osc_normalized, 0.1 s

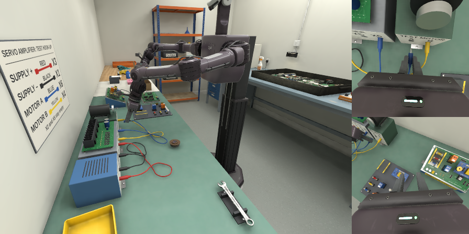R 554 -324 225, 55 39 -74, 58 -82 0, 32. L 657 73 69, 39 1 -92, 2 -100 0, 11. Base. Camera 647 1001 505, -27 -87 -43, -96 29 0

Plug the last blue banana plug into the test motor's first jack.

[0.000, 0.000, 0.000, 0.000, 0.000, 0.000, 0.41, 0.012, 0.002, -0.015, 0.000, 0.000, 0.000, 0.99, 0.000, 0.000, 0.000]
